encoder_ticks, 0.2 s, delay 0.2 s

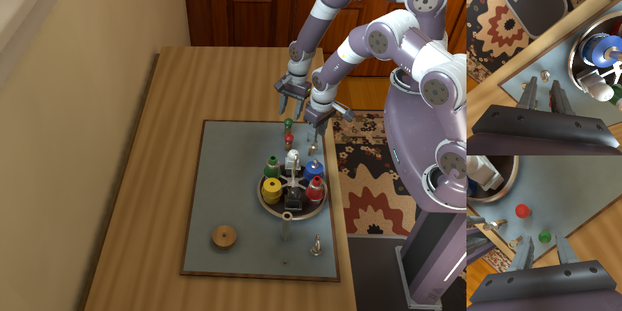R joints 17 15 57 88 35 20 71, 399 -246 904, 11 18 -98, 86 -51 0, 45. L joints -53 38 30 82 0 29 7, 318 -147 907, 0 0 -100, 72 70 0, 30. Torso joints 775. Base. Camera 506 795 1873, 5 -66 -75, -100 -5 -3
2241,2221,2700,3045,2447,2280,2851,45,1450,2481,2393,2981,2047,2383,2127,30,775,0,0,2048

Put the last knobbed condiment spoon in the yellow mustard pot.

2236,2223,2698,3045,2448,2279,2856,45,1453,2481,2394,2982,2047,2382,2125,30,775,0,0,2048
